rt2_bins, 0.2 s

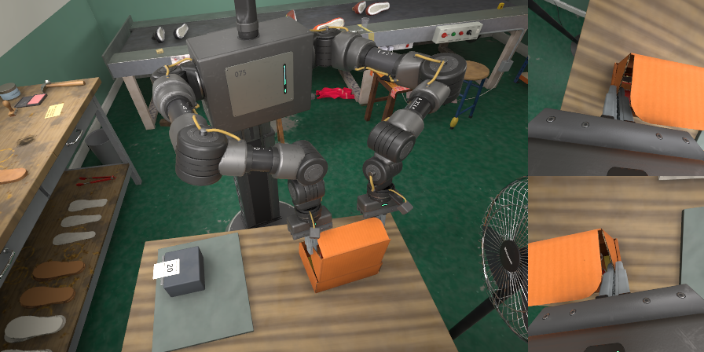R 559 -39 173, 27 -2 -96, -6 -100 0, 2. L 581 162 173, 27 -4 -96, -15 -99 0, 2. Base. Camera 929 -266 919, -67 20 -72, 36 93 -8

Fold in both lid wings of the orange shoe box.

0 123 130 124 128 116 120 244 122 127 125 126 115 136 244 128 128 128
